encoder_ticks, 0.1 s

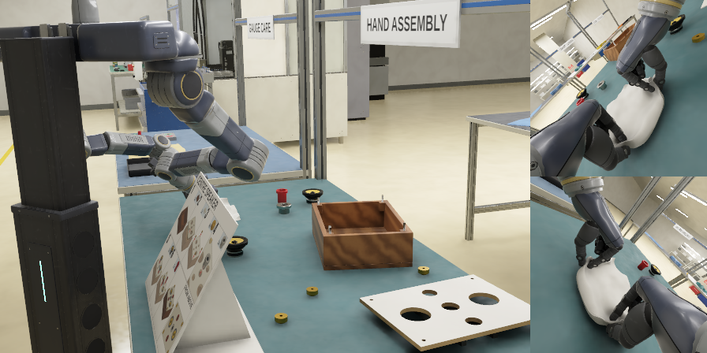R joints 9 45 -98 81 -2 -81 98, 471 25 844, 17 -2 -99, 97 -15 17, 5, tips 15 20 124, 20 35 119, 7 45 63, -10 43 56, -22 41 51. L joints 32 48 -69 50 92 -62 -81, 553 108 846, 3 -16 -99, -20 97 -17, 4, tips 15 -23 124, 19 -40 121, 6 -45 63, -11 -43 56, -22 -42 51. Torso joints 671. Base. Camera -1011 -1096 1412, 83 50 -24, 51 -86 -4
2151,2555,928,2970,2021,1127,3168,5,15,20,124,20,35,119,7,45,63,-10,43,56,-22,41,51,2417,2594,1268,2619,3099,1340,1125,4,15,-23,124,19,-40,121,6,-45,63,-11,-43,56,-22,-42,51,671,0,0,2048

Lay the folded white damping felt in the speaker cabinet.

2158,2571,957,3001,2064,1106,3129,0,17,38,120,21,29,115,7,44,63,-10,43,56,-22,42,51,2429,2612,1253,2667,3068,1330,1188,0,17,-42,119,21,-28,115,6,-44,63,-11,-44,55,-21,-41,52,671,0,0,2048
